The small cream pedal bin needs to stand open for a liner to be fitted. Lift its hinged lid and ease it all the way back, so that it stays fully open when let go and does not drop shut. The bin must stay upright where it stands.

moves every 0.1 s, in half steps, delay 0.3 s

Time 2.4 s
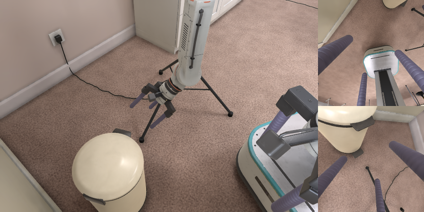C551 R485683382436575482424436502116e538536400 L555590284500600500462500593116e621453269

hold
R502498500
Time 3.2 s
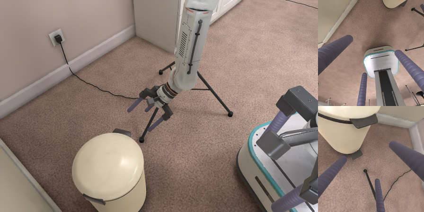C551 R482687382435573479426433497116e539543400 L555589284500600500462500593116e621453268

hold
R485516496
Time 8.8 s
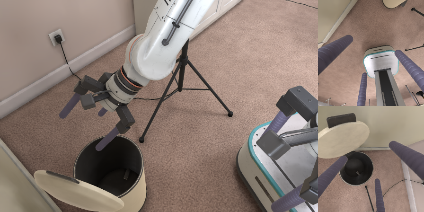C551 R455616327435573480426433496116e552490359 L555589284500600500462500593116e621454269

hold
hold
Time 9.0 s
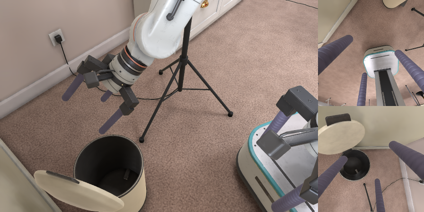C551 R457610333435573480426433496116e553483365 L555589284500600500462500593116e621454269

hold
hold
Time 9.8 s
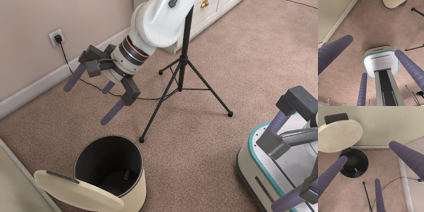C551 R458607336435574480425433496116e554480367 L555589284500600500462500593116e621454269

hold
hold
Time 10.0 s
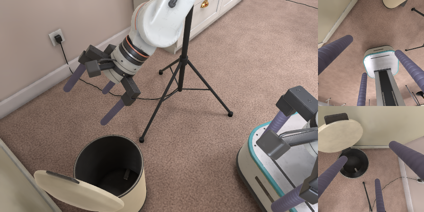C551 R458607336435574480425433496116e554480367 L555589284500600500462500593116e621454269

hold
hold
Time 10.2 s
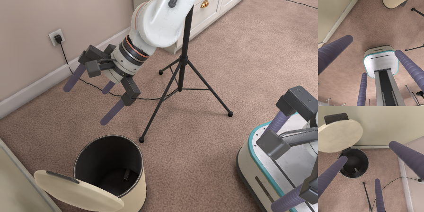C551 R458607336435574480425433496116e554480367 L555589284500600500462500593116e621454269

done
